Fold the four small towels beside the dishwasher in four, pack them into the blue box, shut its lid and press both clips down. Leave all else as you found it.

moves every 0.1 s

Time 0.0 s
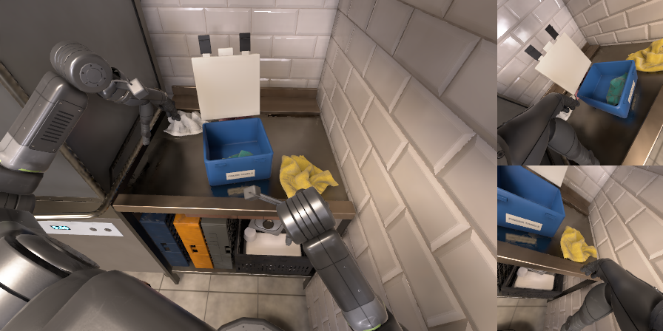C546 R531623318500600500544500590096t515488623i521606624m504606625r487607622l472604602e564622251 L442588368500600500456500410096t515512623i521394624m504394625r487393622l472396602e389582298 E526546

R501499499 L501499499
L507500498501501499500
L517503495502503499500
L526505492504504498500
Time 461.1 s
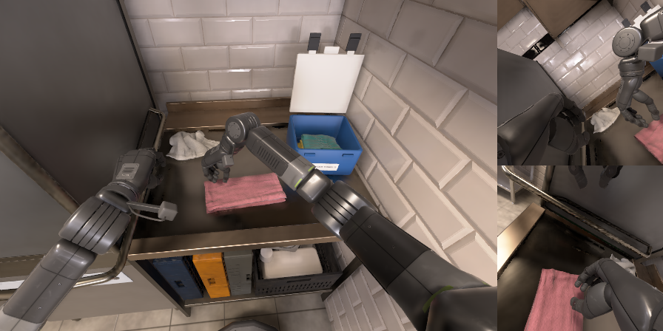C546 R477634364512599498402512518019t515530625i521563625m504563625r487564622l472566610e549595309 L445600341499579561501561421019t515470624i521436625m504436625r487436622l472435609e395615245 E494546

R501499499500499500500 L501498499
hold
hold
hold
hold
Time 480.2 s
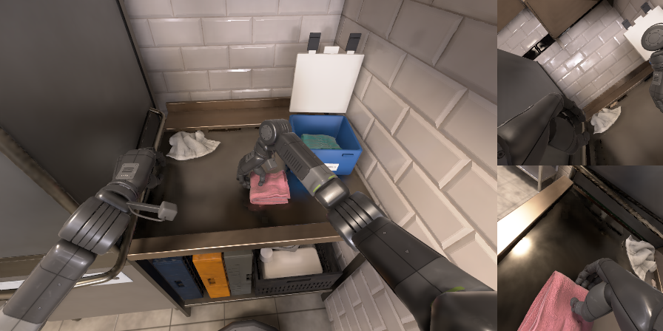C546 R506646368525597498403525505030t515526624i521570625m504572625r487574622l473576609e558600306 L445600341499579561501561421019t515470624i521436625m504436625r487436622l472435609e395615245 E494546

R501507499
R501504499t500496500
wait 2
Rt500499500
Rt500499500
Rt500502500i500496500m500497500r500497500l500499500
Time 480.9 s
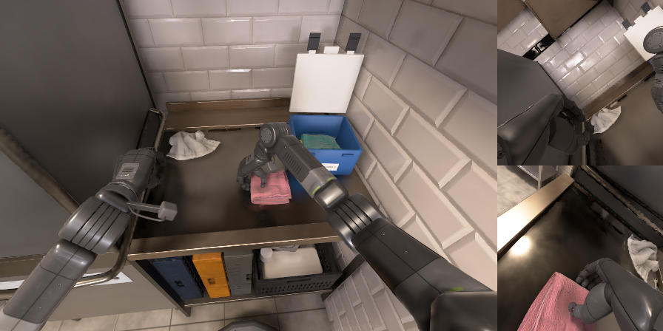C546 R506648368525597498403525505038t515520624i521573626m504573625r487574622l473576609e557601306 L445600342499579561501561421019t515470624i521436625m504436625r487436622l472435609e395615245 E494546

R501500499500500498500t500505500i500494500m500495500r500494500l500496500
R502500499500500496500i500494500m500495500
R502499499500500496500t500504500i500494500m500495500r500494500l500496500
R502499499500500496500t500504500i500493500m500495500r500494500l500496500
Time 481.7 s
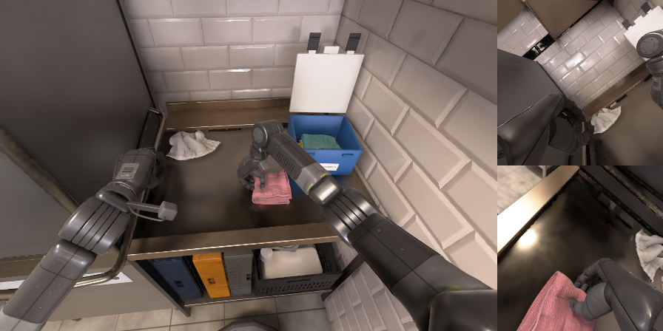C546 R507648368538593498408538505020t515526625i521560627m504562626r487561622l473566610e554598307 L445600341499579561501561421019t515470624i521436625m504436625r487436622l472435609e395615245 E494546

R502500499500500496500t500507500i500491499m500494500r500494500l500494500
R502500499t500504499i500491498m500494499r500494500l500494500
Ri500492498m500494499r500494499l500494500
Ri500492498m500494499r500494499l500494500
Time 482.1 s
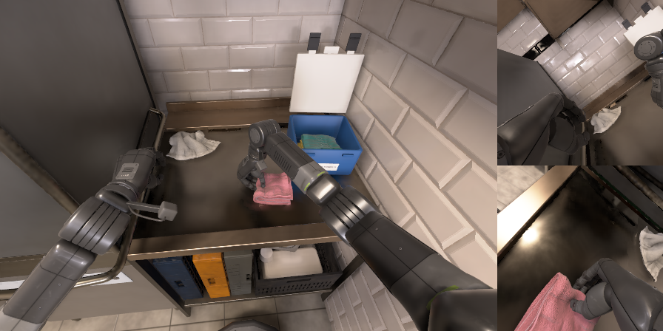C546 R508648368541591498409541505013t514526625i522553626m504555625r487553622l472558610e554598308 L445600341499579561501561421019t515470624i521436625m504436625r487436622l472435609e395615245 E494546

Rt501504499m500495500r500494500l500494500
Rm500495500l500494500
Rm500495500l500494500
Rt502514497i498494498m500497499
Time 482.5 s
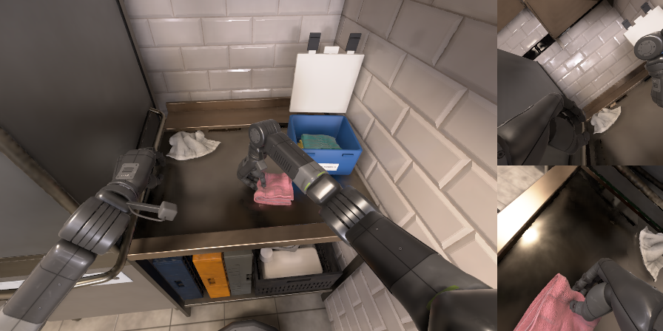C546 R508648368541591498409541505011t514524625i522550626m504550626r487548622l472551610e554598308 L445600341499579561501561421019t515470624i521436625m504436625r487436622l472435609e395615245 E494546

Rt503529492i498487495m501494497
Rt505541484i497481490m501491494
Rt506542481i496479489m501490494
Rt505541481
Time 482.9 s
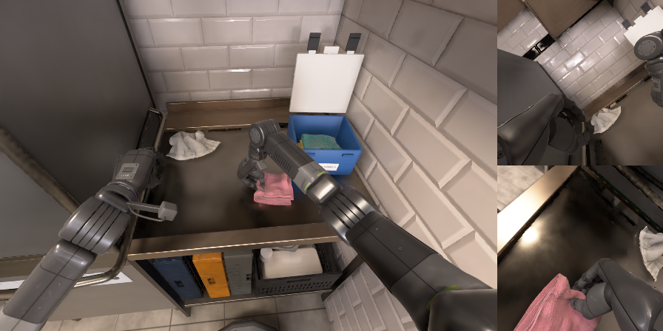C546 R508648368541591498409541505005t514530625i522549625m504549625r487548622l472549610e554598308 L445600342499579561501561421019t515470624i521436625m504436625r487436622l472435609e395615245 E494546

R501500499
R501499499500500501500
R500496499500500503500m501489494
R499491499500500504500t505540482
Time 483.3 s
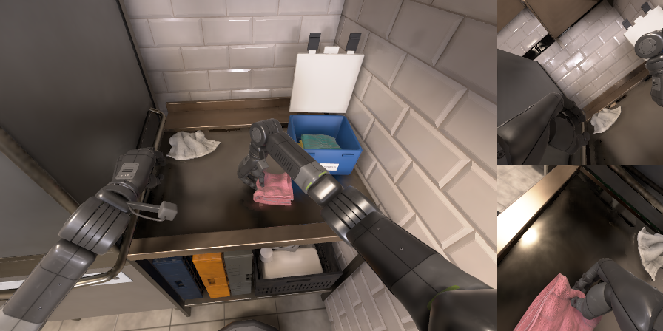C546 R508647368539592498408539505004t515530625i522549625m507550625r487548622l472549610e554598308 L445600342499579561501561421019t515470624i521436625m504436625r487436622l472435609e395615245 E494546

R498486499500500506500
R497483499501500508500t505540482
R497482500501502508500
R497482500501505507500
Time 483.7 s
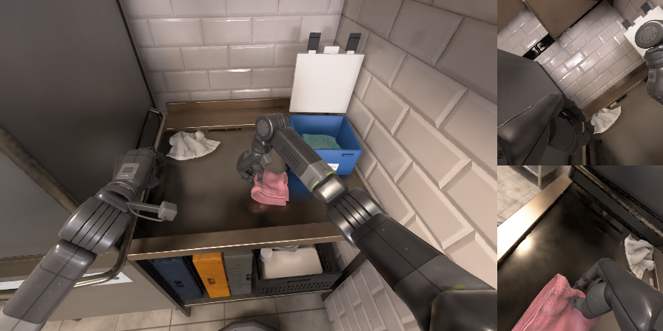C546 R506641368528596498404528507004t515531625i522550626m508550626r487548622l472549610e557599307 L445600341499579561501561421019t515470624i521436625m504436625r487436622l472435609e395615245 E494546

R496482500501506506500
R496482500501505506500
R496482500501505506500
R497483500501506506500
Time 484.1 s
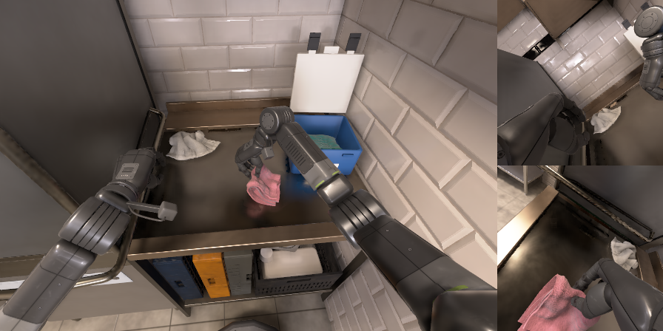C546 R503633368519598498403520516004t515531624i522550626m509551626r487548623l472549610e559599307 L445600341499579561501561421019t515470624i521436625m504436625r487436622l472435609e395615245 E494546

R497483500501506507500
R497483499501506507500m497487494
R497486499500504505500
R498491500500503503500t506539482m499486493
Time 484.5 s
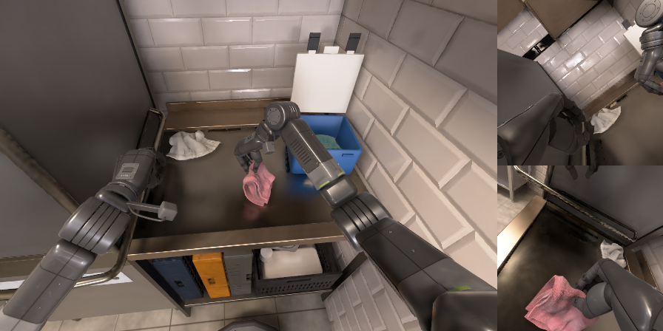C546 R501627369511599497403511523004t513531624i522550626m501550626r487548623l472549610e560600306 L445600341499579561501561421019t515470624i521436625m504436625r487436622l472435609e395615245 E494546

R499495500t506540482
hold
R501498499
hold
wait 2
